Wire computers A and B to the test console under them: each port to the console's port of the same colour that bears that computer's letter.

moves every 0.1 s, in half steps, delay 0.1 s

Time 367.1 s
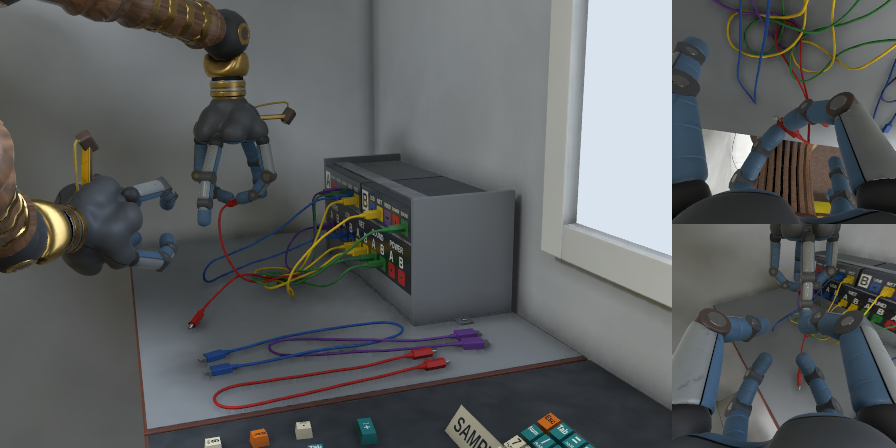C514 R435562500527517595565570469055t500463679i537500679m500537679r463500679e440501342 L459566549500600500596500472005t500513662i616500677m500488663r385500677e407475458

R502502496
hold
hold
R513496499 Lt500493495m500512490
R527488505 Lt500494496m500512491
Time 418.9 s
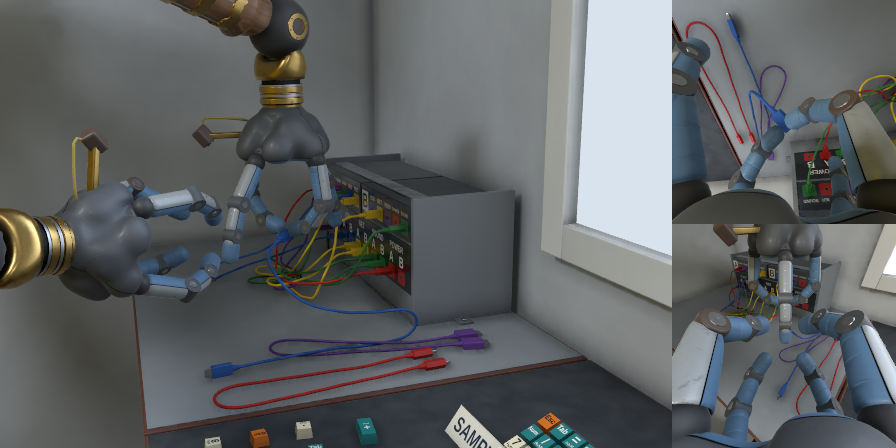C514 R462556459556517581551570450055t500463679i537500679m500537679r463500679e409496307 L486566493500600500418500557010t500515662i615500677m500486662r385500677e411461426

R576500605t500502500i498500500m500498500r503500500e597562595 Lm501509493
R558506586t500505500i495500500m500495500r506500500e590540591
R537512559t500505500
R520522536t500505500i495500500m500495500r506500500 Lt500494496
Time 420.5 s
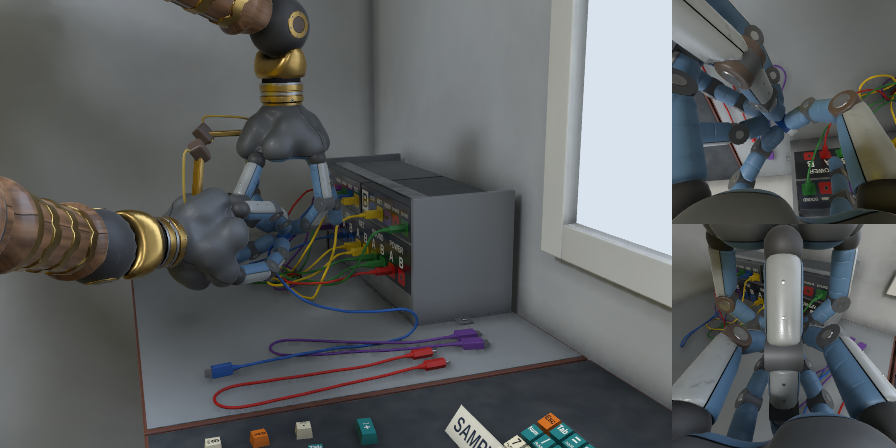C514 R482564486556517581551570449012t500485679i516500680m500516680r484500680e431513330 L487565493500600500418500557010t500515662i615500677m500486662r384500677e411460426

R503498500t500506500i494500499m500498499 L497498497t500495496m501506496
R501498501t500505500i494500499 Lt500498499m500502499
R501498501t500505500i494500499 L497498497t500501500m500499500
R500498500t500507499i492499500 L497498497t500502500
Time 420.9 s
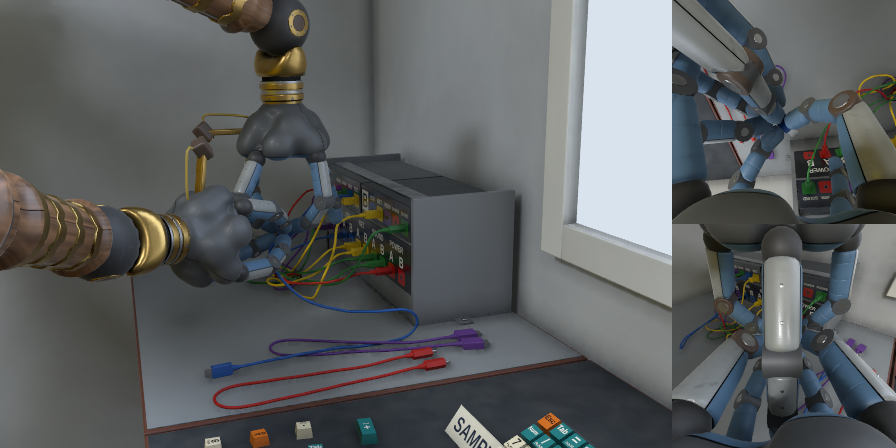C514 R482563486556517581551570449005t500490680i512501680m500515680r483499680e432513331 L487564493500600500418500557010t500515662i615500677m500486663r384500677e410460426

Rt500508500i491499500 Lt500503500m500498500
R497498497i490498498 L497498497t500503500m500497500
Rt500507496i489498495m500492497r507500497 L499496499t500505500i507500497m501493500r493500497
Rt500511493i483497492m500487494r512500495 L503488503i516500492m502493500r482500490
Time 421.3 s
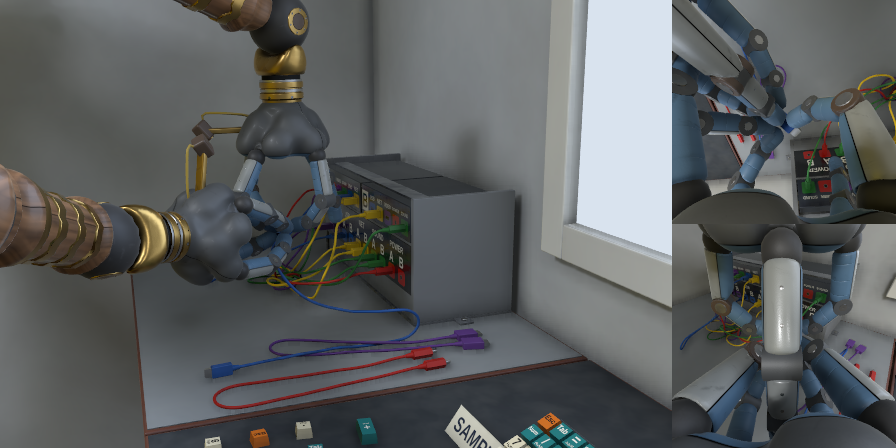C514 R482563486556517581551570449004t500492683i511503683m500516680r483500680e432512331 L486564493500600500418500557015t500518662i615500677m499483662r384500677e410460426

Rt500514490i477497488m500482490r517500491 L505476509i522500488r480500488e528482520
Ri476497488m500482490r517501491 L508466514t500501501i520500488m500498501r482500488e532476525
Rt500514491i477497487 L512456519i514500489r487500490e533474526
L516442523i505500496m500501500r491500493e538472531
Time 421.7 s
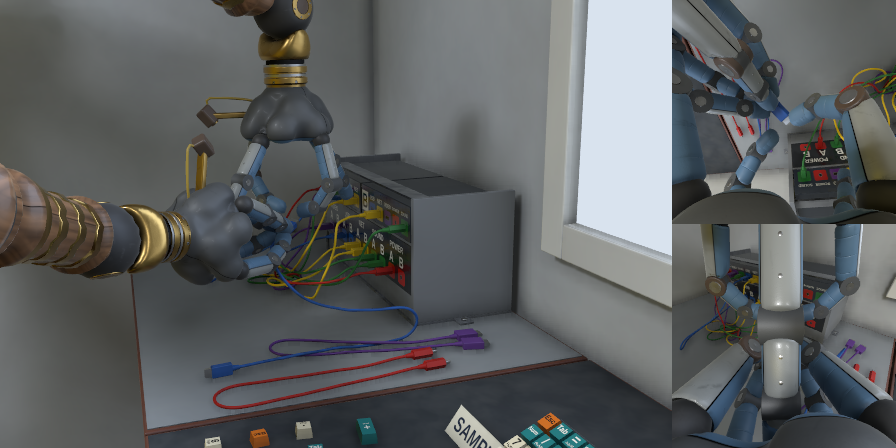C514 R482563487556517581551570449001t500493681i509503683m500513679r486499679e432512331 L488558496500600500418500557025t500522663i638500665m500477663r362500664e412457427

L519430526i506500495r494500495e537466533
L519428529i507500494e542468538
L519432529i505500496e539466538
L515448522i503500497
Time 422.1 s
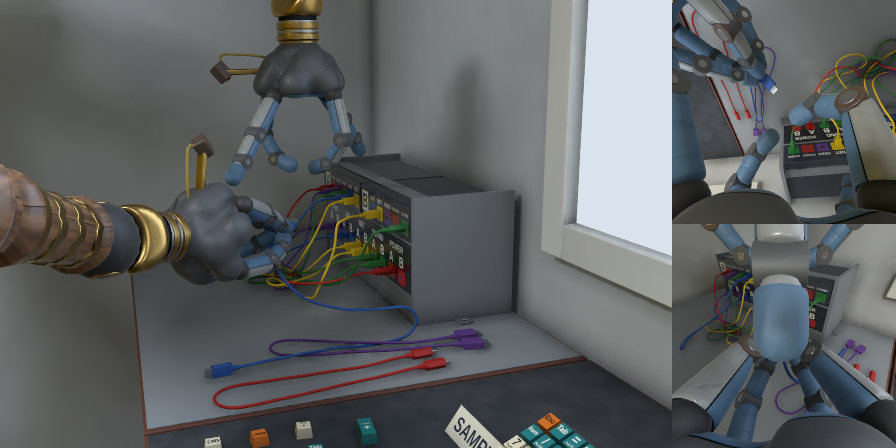C514 R482563487556517581551570449001t500493681i509503683m500513679r486499679e432512331 L493543502500600500418500557024t500522663i644500660m500478663r355500658e415450431

L510466516
L503482506
hold
hold
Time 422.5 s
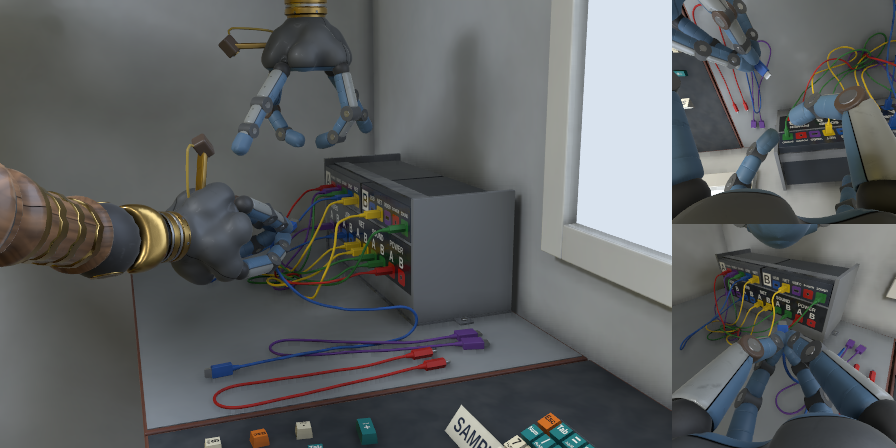C514 R483563487557517581551570449001t500493681i509503683m500513679r486499679e432512331 L495536505500600500418500557024t500522663i645500658m500478663r355500658e417445434

hold
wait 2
R494504511500504500500 L496492510
R488506531499508501500 L491482525
R482508556496512501500 L486470546
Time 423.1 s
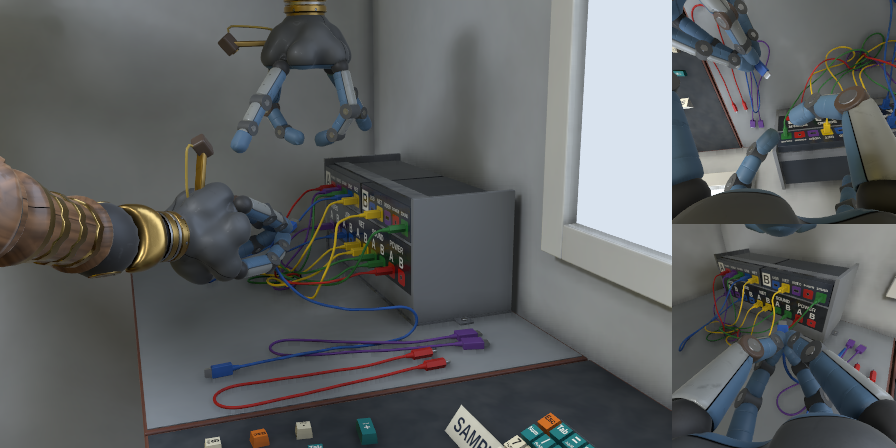C514 R482563488558517580550570448001t500493681i509503683m500513679r486499679e433512332 L495535507500600500418500557024t500522663i646500658m500478663r355500658e417445434

R477510574496518501500 L480462566500498500500e546504534
R471514594497524503500 L476458584500488500500e557508542
R465516605494528503500 L470466596500478500500
R462516608493528504500 L468484600500464500500
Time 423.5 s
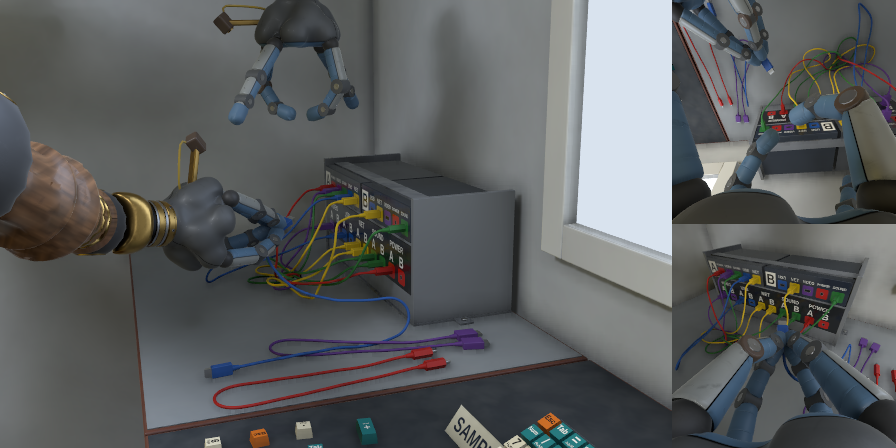C514 R478565506568521570541569440001t500493680i509503683m500513679r486499679e445518352 L491527523500600500415500552024t500522663i646500658m500478663r355500658e422444438

R464514607493528504500 L468504597501450501500e575512567
R467514601496528504500 L473514590501446501500e575518570
R468514597497526503500 L474518583501446501500e573520571
R468514594496524501500 L476520579501448501500e572522575
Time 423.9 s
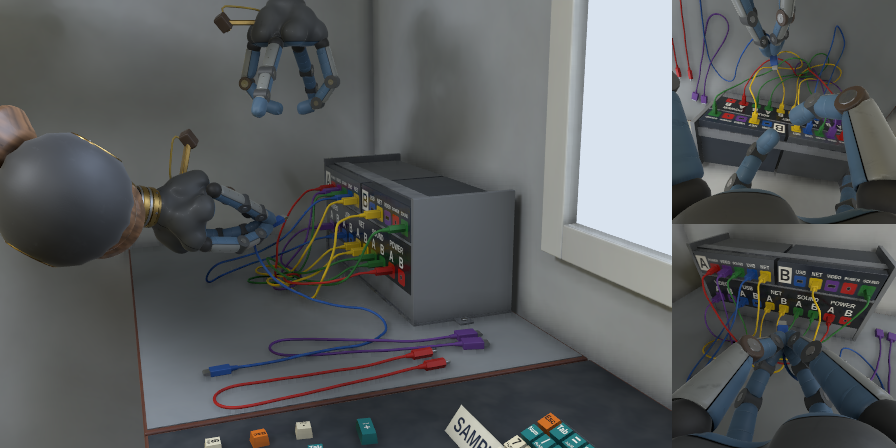C514 R472569529580526554525567430001t500493680i509503683m500513679r486499679e449533387 L485528544500600499402500518024t500522663i646500658m500478663r355500658e433445448

R468512594494524503500e462546669 L476520579501450499500e569524578
R470512593496524504500e437562657 L474518580501450499500e568526582
R477514589497522503500e423562643 L474518580501448501500e566524586
R485518583496520501500e425542636 L476518579501448501500e563524592
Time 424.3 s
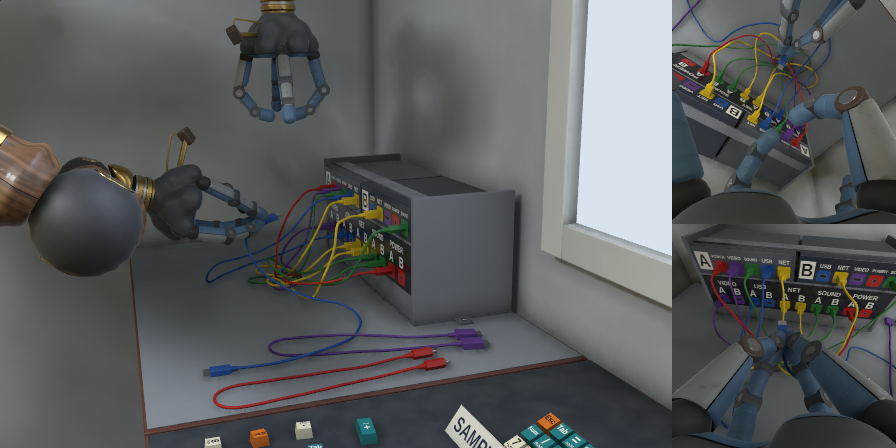C514 R467572549587531538510565424001t500493680i509503683m500513679r486499679e441544418 L480532563500600499402500479024t500522663i646500658m500478663r355500658e444450459

R507522571497516500500e447512618 L476518576501450499500e559526593
R536530555500510500500 L477518572501454499500e555524592
R559532538 L480514558501460501500e546522583
R570532527 L486510541501472501500
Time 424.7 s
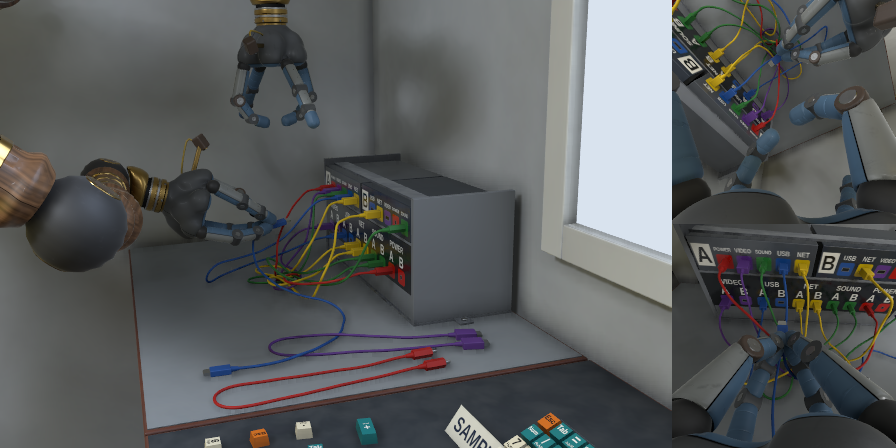C514 R471578564591532528502563422001t500493680i509503683m500513679r486499679e431549439 L475536580500600499417500445024t500522663i646500658m500478663r355500658e453454472

R568534518500500500500 L491506522501484499500
R561534514 L496502507501494499500
R546532511
R535528508503498500500
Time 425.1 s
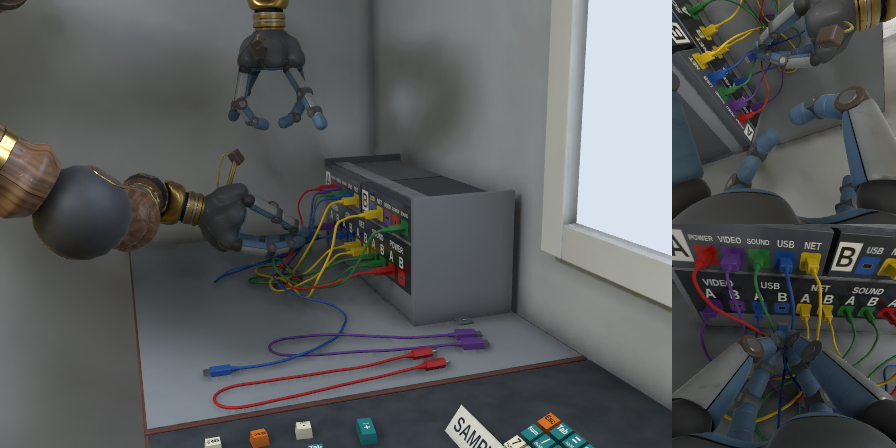C514 R485585569591532527501562422000t500493680i509503683m500513679r486499679e430547444 L474537585500600500423500436024t500522663i646500658m500478663r355500658e456455478

R523518503
R510508499
hold
hold
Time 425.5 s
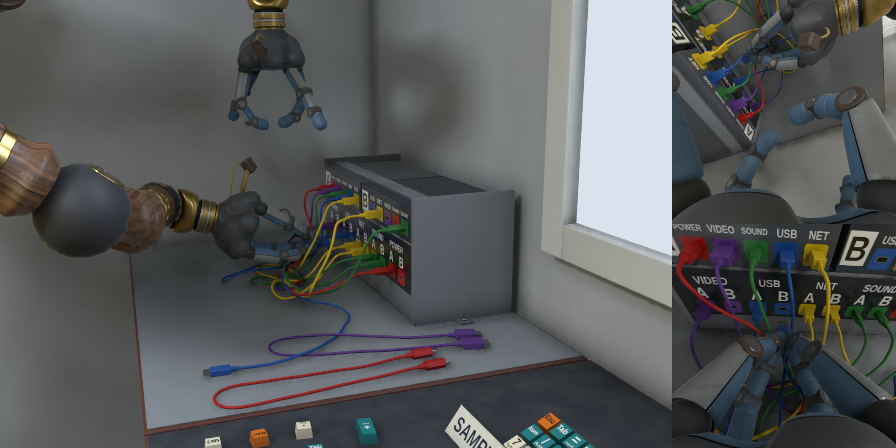C514 R489588570591532528501563423000t500493680i509503683m500513679r486499679e430546445 L474537585500600500423500436024t500522663i646500658m500478663r355500658e456456478

hold
R510502502499500499500
R523502506494500497500
R528500509494502497500
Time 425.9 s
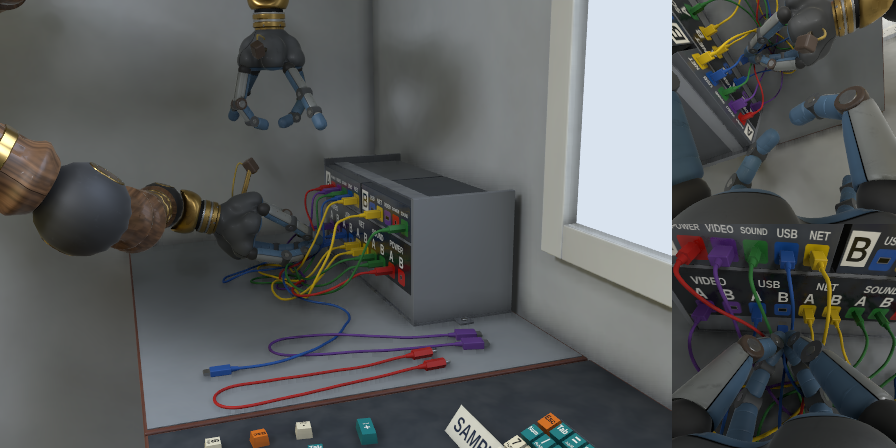C514 R491589570591532527502562422000t500493680i509503683m500513679r486499679e430546446 L474537584500600500423500436024t500522663i646500658m500478663r355500658e456456478

R528500509494502497500
R523500506
R514500503499500499500
R508500500
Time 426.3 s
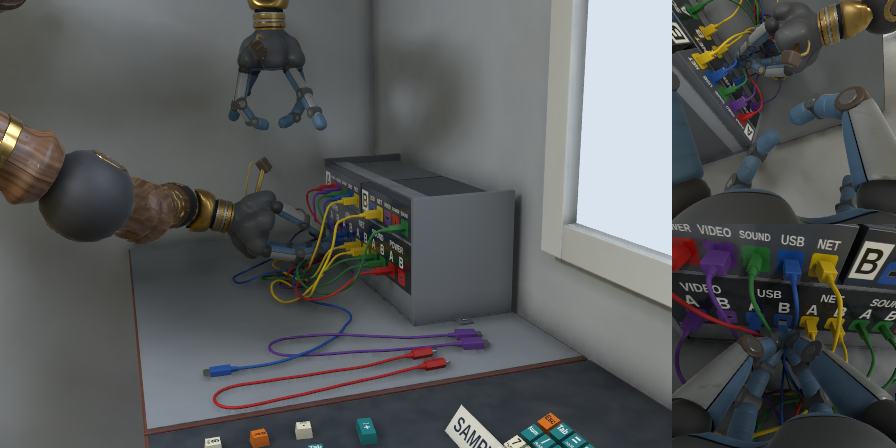C514 R496589572592531525502560420000t500493680i509503683m500513679r486499679e430543450 L474537585500600500423500436024t500522663i646500658m500478663r355500658e456456478

R507500499
R507500499
R510500499
R513500499
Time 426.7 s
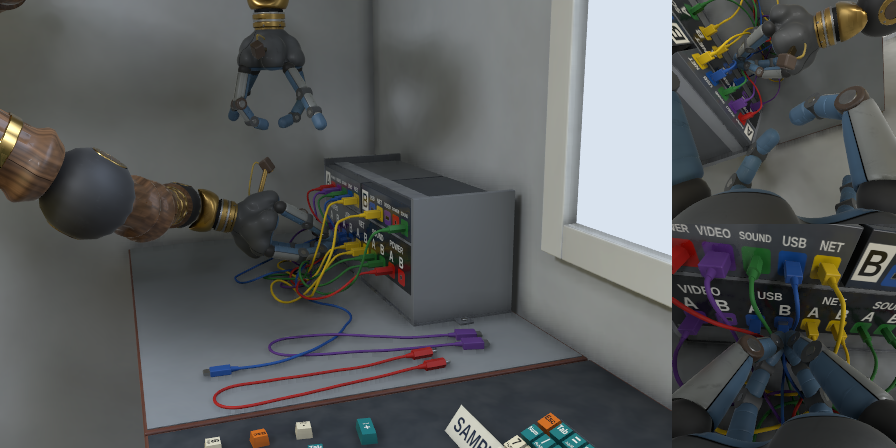C514 R497589573592531525502559420000t500493680i509503683m500513679r486499679e430543451 L474537585500600500423500436024t500522663i646500658m500478663r355500658e456456477

R514498500
Rt500509495i485496493m499490495r509501495
Rt500508496i487496494m499491496r508501496
R514498497
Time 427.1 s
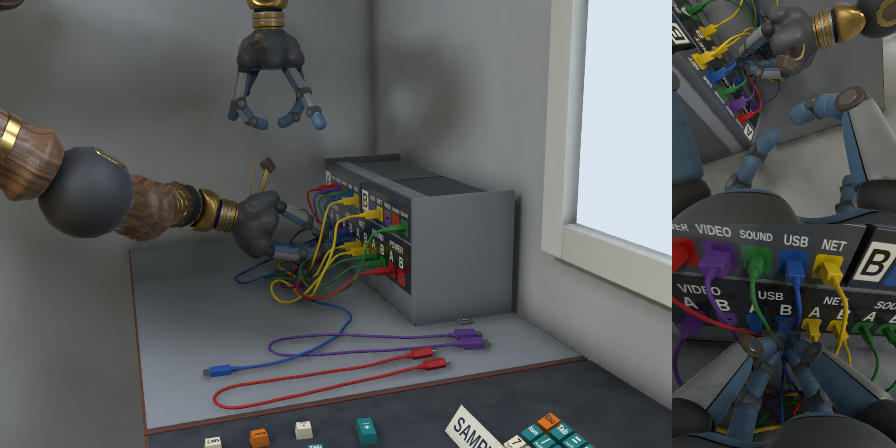C514 R497589573592532525501559419000t500493680i509505683m500512679r486499679e430542452 L473537584500600500423500436024t500522663i646500658m500478663r355500658e456456478

Rm500491495
hold
Ri486495493
R510496496
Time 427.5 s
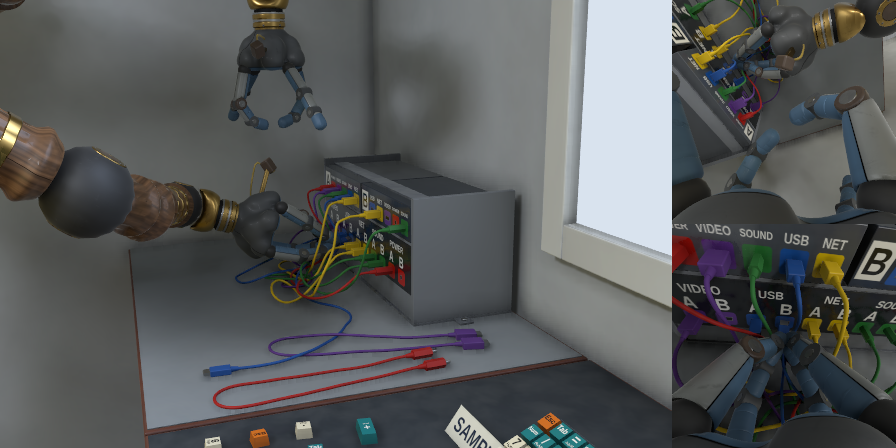C514 R498589574591532525502559419000t500494680i509504683m499512679r487498678e430542451 L474537585500600500423500436024t500522663i646500658m500478663r355500658e456456478

R506496494506500500500
R504498493514500503500t500510495i483496492m501490495r508502496
R510500493515500505500t500511494i482497491m502489494r509502495
R509500497499498499500t500512493i480497490m502488493r511501494
